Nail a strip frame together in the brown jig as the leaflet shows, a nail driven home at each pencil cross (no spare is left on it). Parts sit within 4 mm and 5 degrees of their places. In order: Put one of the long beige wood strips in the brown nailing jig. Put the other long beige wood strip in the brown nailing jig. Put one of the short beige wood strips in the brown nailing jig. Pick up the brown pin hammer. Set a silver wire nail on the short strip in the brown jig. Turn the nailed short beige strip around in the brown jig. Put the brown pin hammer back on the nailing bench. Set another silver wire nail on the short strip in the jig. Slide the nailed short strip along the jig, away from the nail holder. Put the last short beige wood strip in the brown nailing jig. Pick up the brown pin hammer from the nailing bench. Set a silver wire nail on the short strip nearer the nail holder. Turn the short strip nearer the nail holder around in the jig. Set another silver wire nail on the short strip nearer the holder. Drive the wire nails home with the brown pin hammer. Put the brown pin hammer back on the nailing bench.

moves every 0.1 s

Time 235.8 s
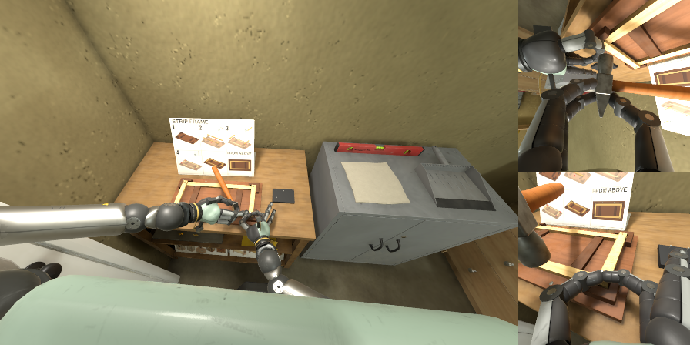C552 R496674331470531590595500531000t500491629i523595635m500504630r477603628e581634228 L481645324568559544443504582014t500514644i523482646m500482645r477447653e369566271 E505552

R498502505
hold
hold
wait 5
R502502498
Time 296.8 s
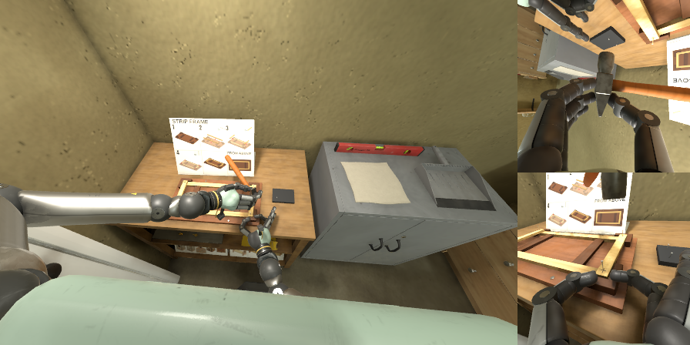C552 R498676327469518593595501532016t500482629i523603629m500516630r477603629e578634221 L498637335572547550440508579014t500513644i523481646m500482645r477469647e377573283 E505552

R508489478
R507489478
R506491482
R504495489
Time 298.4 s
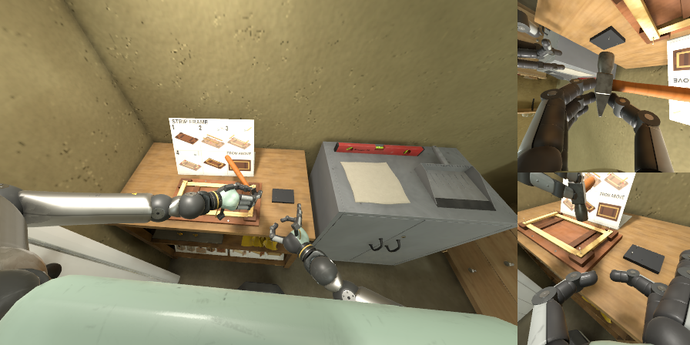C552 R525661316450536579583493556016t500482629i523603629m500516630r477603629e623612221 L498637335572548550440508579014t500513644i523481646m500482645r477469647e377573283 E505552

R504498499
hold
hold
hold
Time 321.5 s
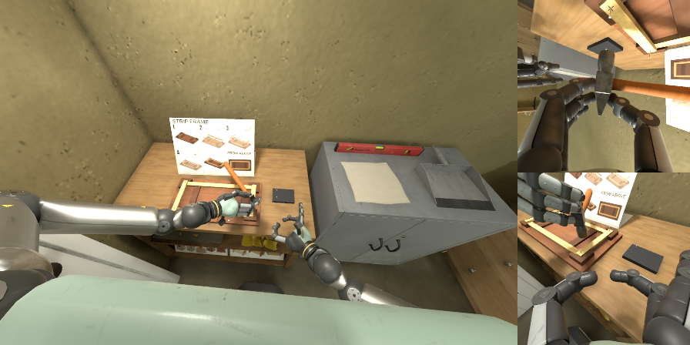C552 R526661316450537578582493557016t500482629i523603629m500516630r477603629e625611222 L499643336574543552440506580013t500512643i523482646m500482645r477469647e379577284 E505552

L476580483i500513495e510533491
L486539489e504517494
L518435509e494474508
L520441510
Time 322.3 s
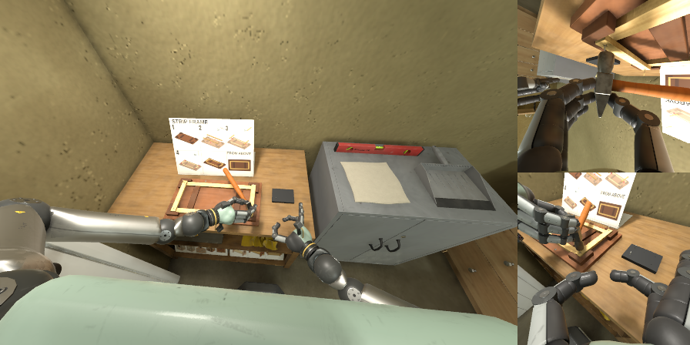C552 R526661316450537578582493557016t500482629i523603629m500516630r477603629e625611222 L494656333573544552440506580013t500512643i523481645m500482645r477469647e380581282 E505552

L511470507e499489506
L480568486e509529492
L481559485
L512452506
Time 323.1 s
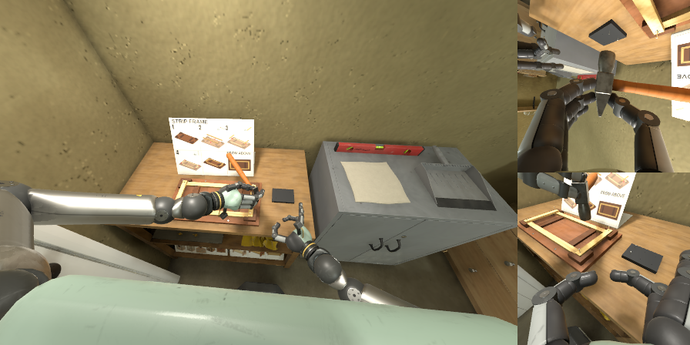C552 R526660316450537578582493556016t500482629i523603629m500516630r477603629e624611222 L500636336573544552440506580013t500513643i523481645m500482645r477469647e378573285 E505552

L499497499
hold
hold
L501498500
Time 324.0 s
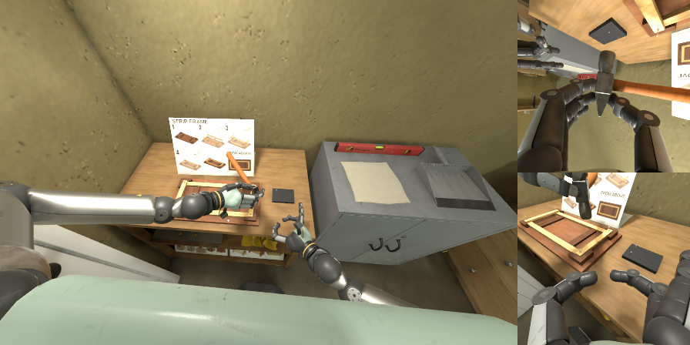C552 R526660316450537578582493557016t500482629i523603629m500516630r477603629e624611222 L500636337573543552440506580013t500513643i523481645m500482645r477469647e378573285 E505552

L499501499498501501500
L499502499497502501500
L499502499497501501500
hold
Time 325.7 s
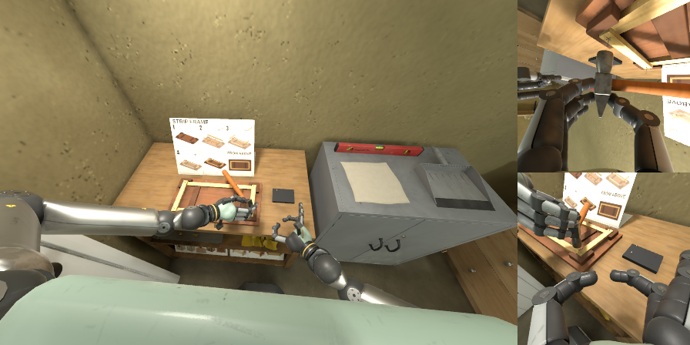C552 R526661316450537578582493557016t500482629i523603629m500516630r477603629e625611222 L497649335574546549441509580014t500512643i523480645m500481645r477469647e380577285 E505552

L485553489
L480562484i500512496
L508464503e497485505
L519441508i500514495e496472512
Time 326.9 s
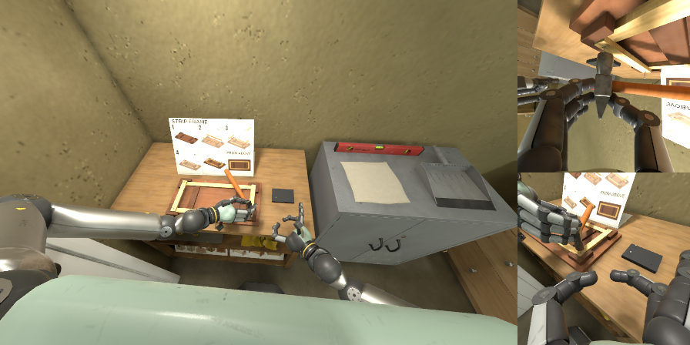C552 R526660316450537578582493557016t500482629i523603629m500516630r477603629e624611222 L493659333574545549441509580014t500512643i523480645m500481645r477469647e380581283 E505552

L517449507
L491533493m500514495e505513498
L478571484i500511496e508526494
L502486500e499494502
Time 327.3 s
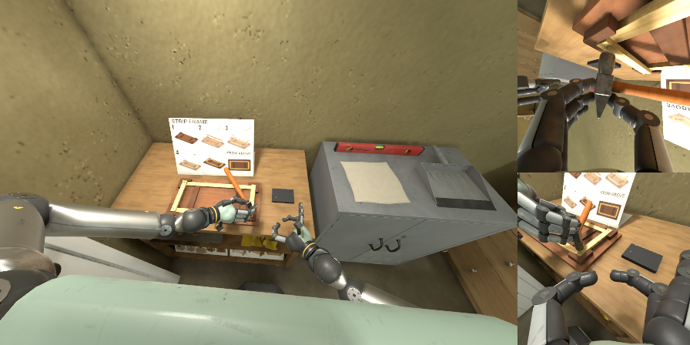C552 R526661316450537578582493557016t500482629i523603629m500516630r477603629e624611222 L493659334574545550441508580014t500512643i523481645m500481645r477469647e380581283 E505552

L519436507i500513496e494471509
L506490503e501499502
L478575484e509532492
L489531490e502513495
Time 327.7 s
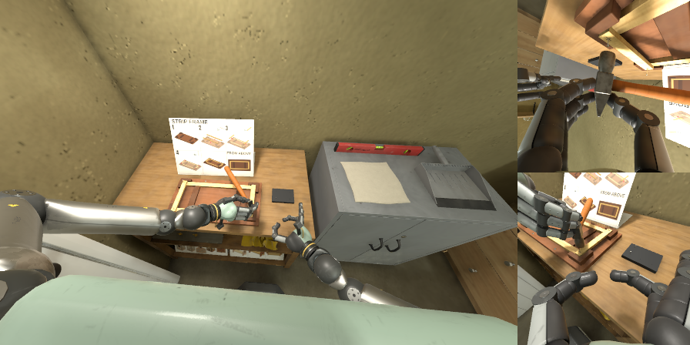C552 R526661316450537578582493556016t500482629i523603629m500516630r477603629e624611222 L494659333574545549441509580014t500512643i523480646m500480646r477469647e380581283 E505552

L517435508e493471508
L514459508e498484507
L485555489e507523494
L481562484i500512496
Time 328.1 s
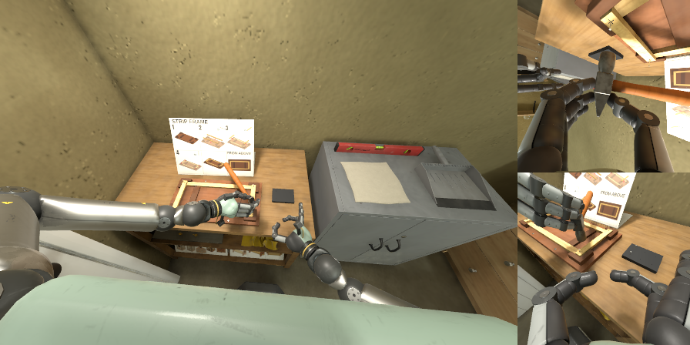C552 R526661316450537578582493556016t500482629i523603629m500516630r477603629e624611222 L494658333573548549441509580014t500512643i523481646m500481646r477469647e379580284 E505552

L509463503
L519440508i500514496
L499508500e502503502
L477575484e509529494
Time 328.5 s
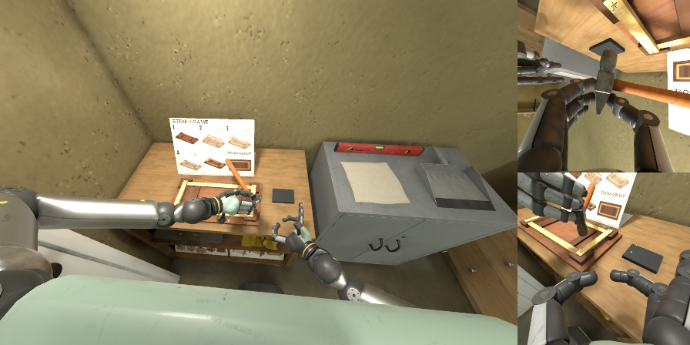C552 R526661316450537578582493556016t500482629i523603629m500516630r477603629e624611222 L496652335573547549441509580012t500511643i523481646m500481646r477469647e379578284 E505552

L496508495i500512496e500503499
L518434509i500514496e493470509
L511473506e499490505
L481566486e508528492
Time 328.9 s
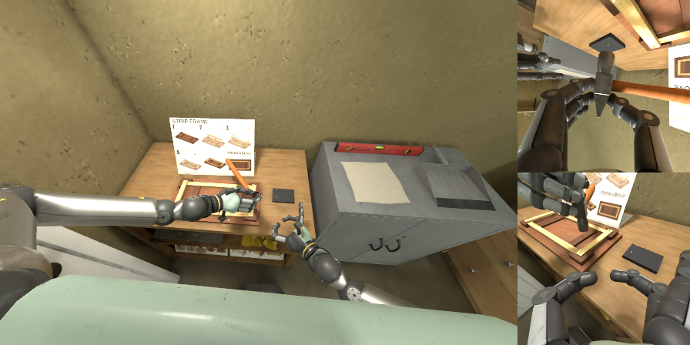C552 R526661316450537578582493556016t500482629i523603629m500516630r477603629e624611222 L497647336573547549441508580014t500511643i523481647m500480646r477469647e379576285 E505552

L484548486e504520493
L515443508e494477506
L517448509
L492530495
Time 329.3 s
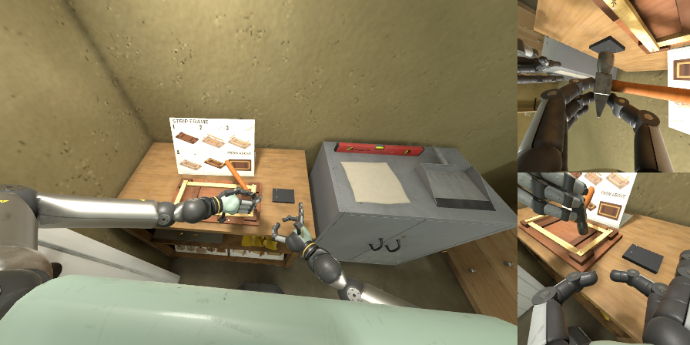C552 R526661316450537578582493557016t500482629i523603629m500516630r477603629e625611222 L498645336574546549441508580014t500511643i523481647m500480646r477469647e379575285 E505552

L478571483i500512496
L502485499e499493502
L519434508i500514496e495469512
L506489504e501497504
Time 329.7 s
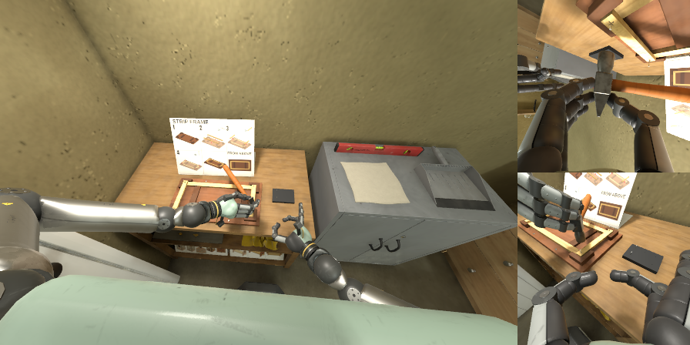C552 R526661316450537578582493557016t500482629i523603629m500516630r477603629e625611222 L498646335574547549441509580014t500511643i523480647m500481646r477469647e380576285 E505552

L478575484e509532492
L489531490e503513495
L517434508e493470508
L515458508
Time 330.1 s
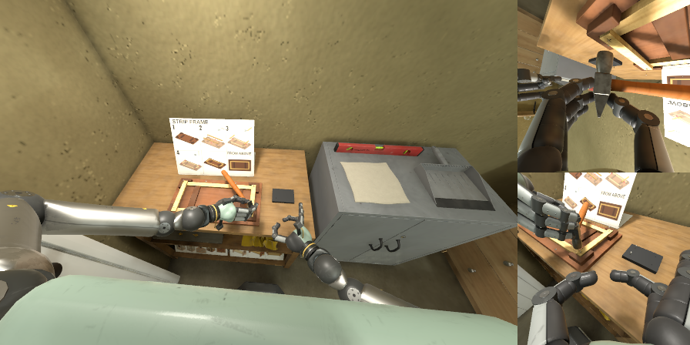C552 R526661316450537578582493557016t500482629i523603629m500516630r477603629e625611222 L497649335574547549441509580014t500511643i523479648m500480646r477469647e380577285 E505552

L485554490
L481563484i500513496
L509461504e496484505
L519439508
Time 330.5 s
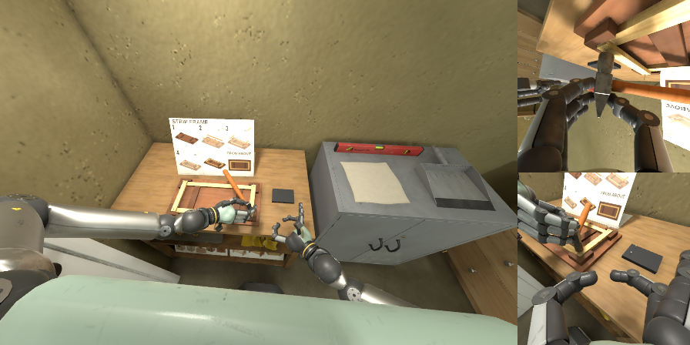C552 R526661316450537578582493557016t500482629i523603629m500516630r477603629e625611222 L495655333574547549441509580012t500511643i523480648m500482645r477469647e380579284 E505552

L499507500
L477576483e509531492
L496509494i500512496e502503500
L520431508e494469510
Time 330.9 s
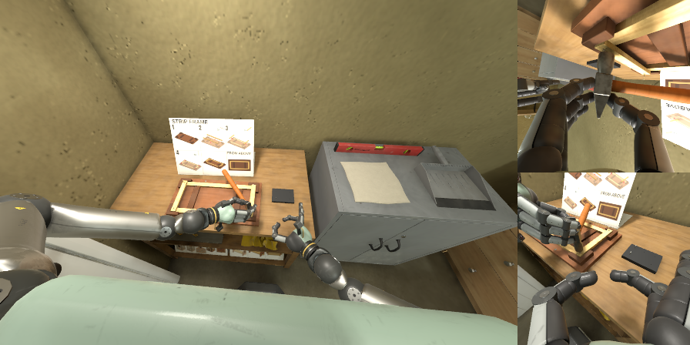C552 R526660316450537578582493557016t500482629i523603629m500516630r477603629e624611222 L493658333574547549441509580013t500511643i523480648m500481646r477469647e380580284 E505552

L526425515
L512465506
hold
hold
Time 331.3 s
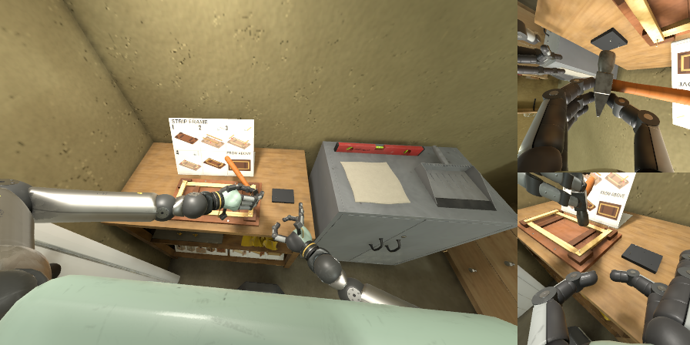C552 R526661316450537578582493557016t500482629i523603629m500516630r477603629e624611222 L500639336573547549441509580013t500511643i523480648m500481646r477469647e378573286 E505552

hold
hold
hold
L500498499
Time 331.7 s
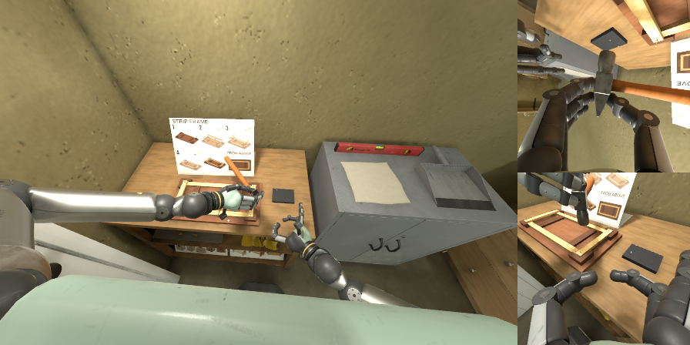C552 R526661316450537578582493557016t500482629i523603629m500516630r477603629e624611222 L500639336573547549441509580013t500511643i523480648m500481646r477469647e379573286 E505552

L499498499
hold
hold
hold
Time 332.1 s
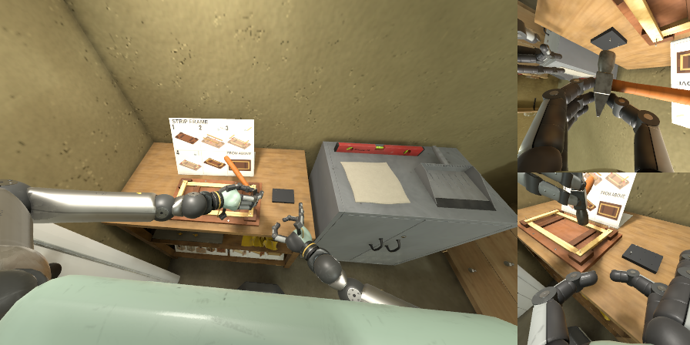C552 R526661316450537578582493557016t500482629i523603629m500516630r477603629e624611222 L500639336574547549441509580013t500511643i523480648m500481646r477469647e378573286 E505552

L484552490500502498500
L468604481501503496500e511544488
L479562485501503497500
L512454507
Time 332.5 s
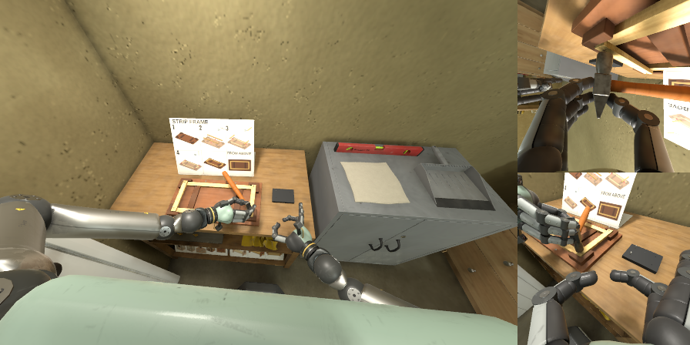C552 R526661316450537578582493557016t500482629i523603629m500516630r477603629e625611222 L493659333577543547444511582014t500511643i523479648m500480646r477469647e381582283 E505552

L522439510
L500508499e503503502
L476579481i500512496e512532495
L492520491e503509498
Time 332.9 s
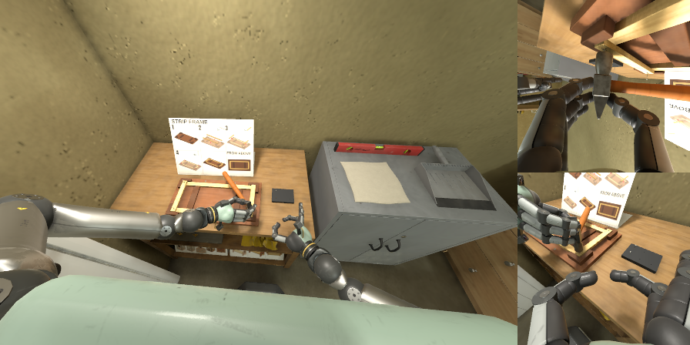C552 R526660316450537578582493557016t500482629i523603629m500516630r477603629e624611222 L493660334578541547444510582014t500511643i523478648m500480646r477469647e380582283 E505552

L518434508i500515496e492470507
L516459508e497484506
L486553489e508523496
L479569483
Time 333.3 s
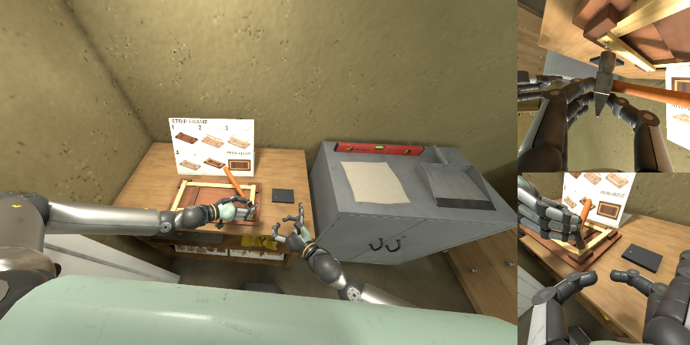C552 R526661316450537578582493557016t500482629i523603629m500516630r477603629e624611222 L493660334577542547444510582014t500512643i523479648m500480646r477469647e379580284 E505552

L504476501
L520434508e492469508
L506488503e501496504
L478577483e511533493
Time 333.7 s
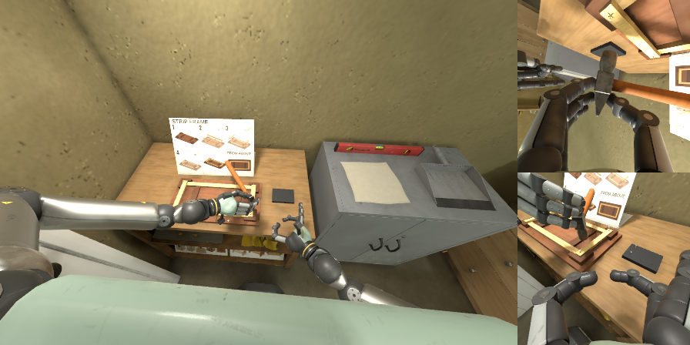C552 R526661316450537578582493556016t500482629i523603629m500516630r477603629e624611222 L494656334577545546444511582013t500511643i523480648m500481646r477469647e379577285 E505552

L487539488e505517495
L515442507e493474506
L518447509
L493528495
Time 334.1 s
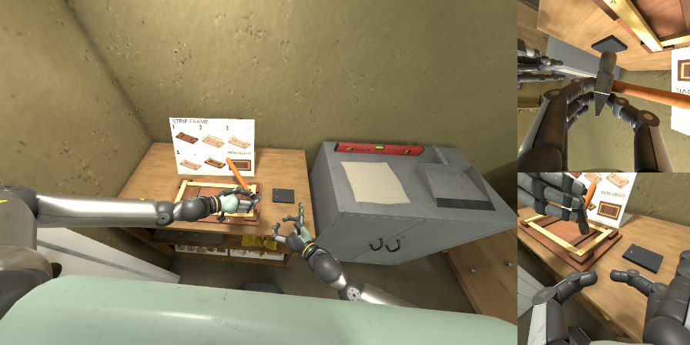C552 R526661316450537578582493556016t500482629i523603629m500516630r477603629e624611222 L497649336577544546444510582013t500511643i523480648m500480646r477469647e379575285 E505552

L476577482
L498499496e500499500
L520432508e493468510
L512472506e499490505
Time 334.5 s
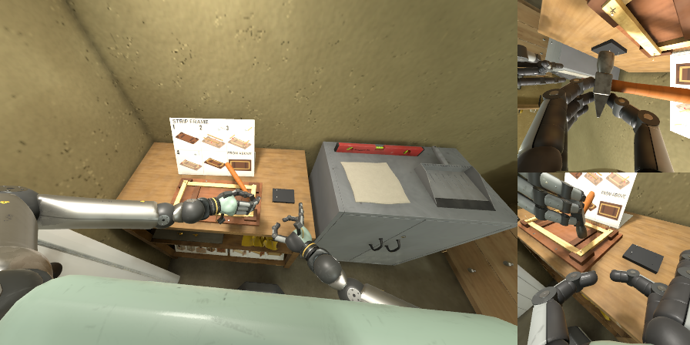C552 R526661316450537578582493557016t500482629i523603629m500516630r477603629e625611222 L499644337577542547444510582014t500511643i523479648m500480646r477469647e379576285 E505552

L481568486e510530494
L481557485i500513496e507524494
L511454505e494481504
L520439509e494474508
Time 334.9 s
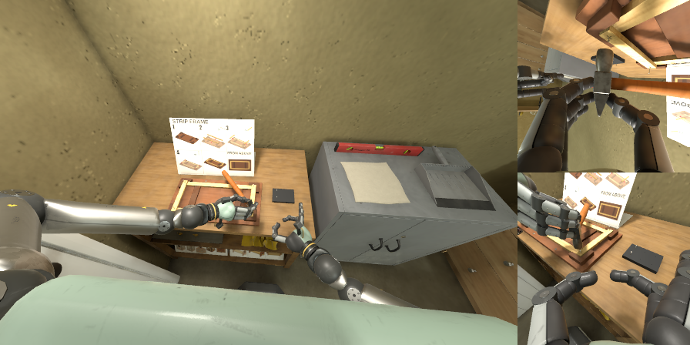C552 R526661316450537578582493557016t500482629i523603629m500516630r477603629e625611222 L497649335577543547444511582013t500511643i523479649m500481646r477469647e380579284 E505552

L500506500e502504500
L476579482e511534492
L492521492i500512496e502509497
L518435508i500514496e492469508
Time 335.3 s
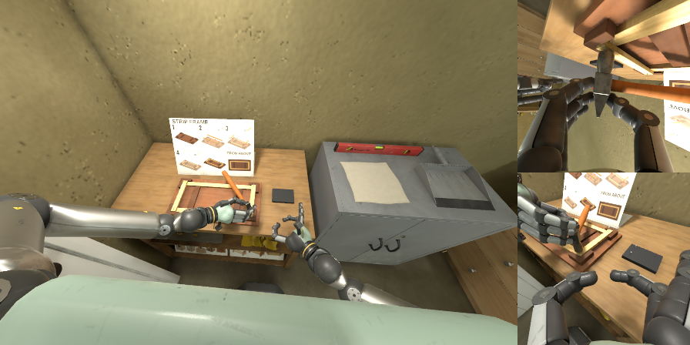C552 R526661316450537578582493557016t500482629i523603629m500516630r477603629e625611222 L494657334577544546444511582014t500511643i523479649m500480646r477469647e380581284 E505552

L502504504503500497500e504508501
hold
hold
hold
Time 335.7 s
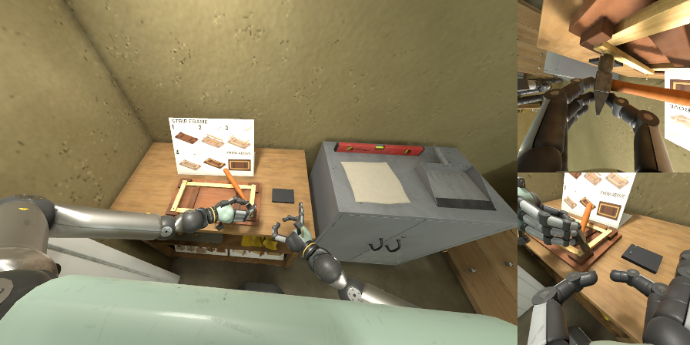C552 R526660316450537578582493557016t500482629i523603629m500516630r477603629e624611222 L493661334579540547445510583013t500511643i523480649m500480646r477469647e381583283 E505552

hold
L503489501500499501500
L506478503
L509470504500500501500
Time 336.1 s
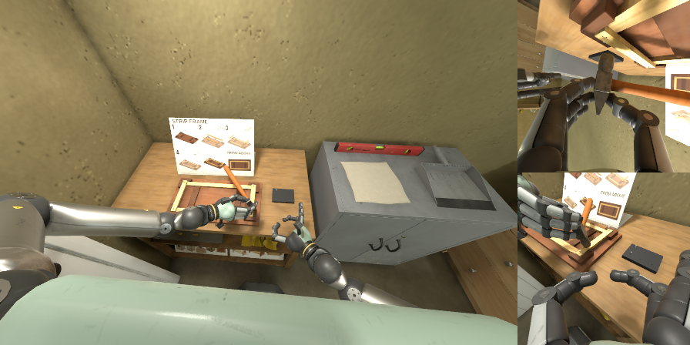C552 R526660316450537578582493557016t500482629i523603629m500516630r477603629e624611222 L495655335578541548444510582013t500511643i523480649m500480646r477469647e380581283 E505552

L509469502
L509468503500500501500
L508469503499500501500
L508473502e499486506
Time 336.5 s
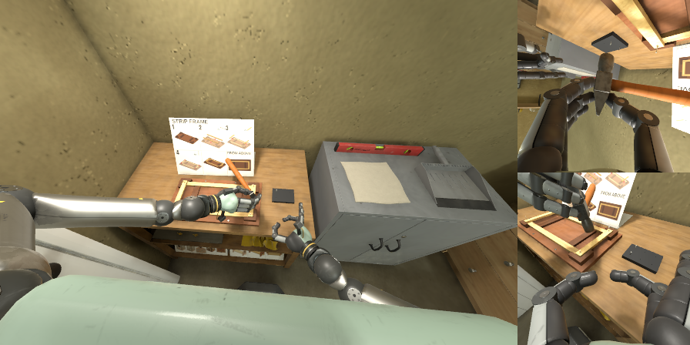C552 R526660316450537578582493557016t500482629i523603629m500516630r477603629e624611222 L498642336577543547444511582013t500511643i523480649m500480646r477469647e378575284 E505552

L506478502500500501500
L504487501
hold
R500499499
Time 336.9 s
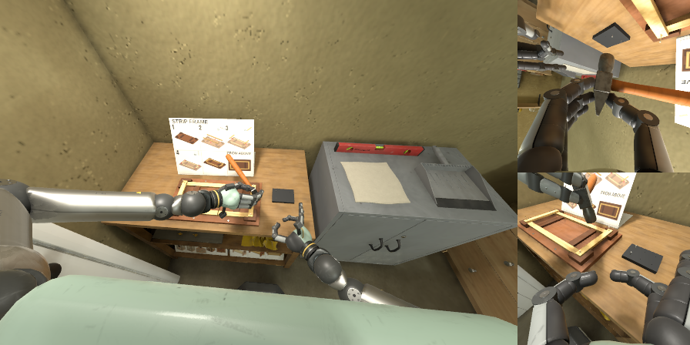C552 R526661316450537578582493557016t500482629i523603629m500516630r477603629e624611222 L500638337577544547444510582013t500511643i523480649m500480646r477469647e378572286 E505552

hold
hold
L500499499498501502500
L500499499497501504500
L501499500497501505500
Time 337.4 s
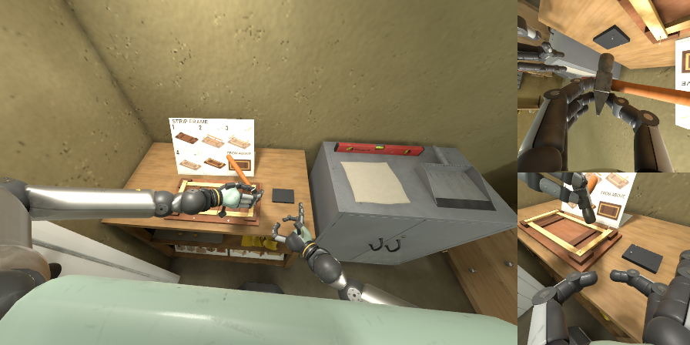C552 R526660316450537578582493557016t500482629i523603629m500516630r477603629e624611222 L500638337576547545444511582013t500511643i523480649m500480646r477469647e378571286 E505552

L501500499496501504500
hold
L499499499
L499498499500500501500
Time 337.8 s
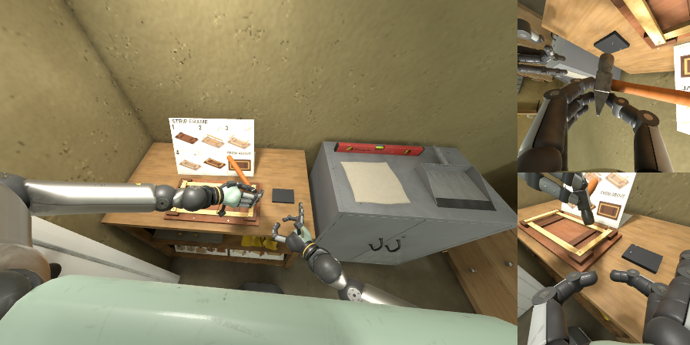C552 R526661316450537578582493557016t500482629i523603629m500516630r477603629e624611222 L500639337575551543444512582013t500511643i523480649m500480646r477469647e379570288 E505552

hold
hold
hold
hold
L501499498
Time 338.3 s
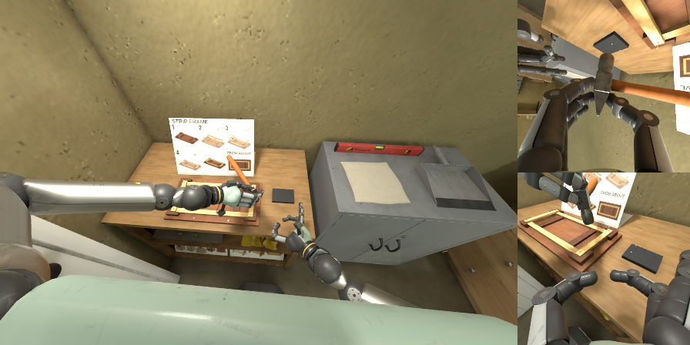C552 R526661316450537578582493557016t500482629i523603629m500516630r477603629e624611222 L500639337574552543444512582013t500511643i523480649m500480646r477469647e379569288 E505552

L501499498501500500500
hold
hold
hold
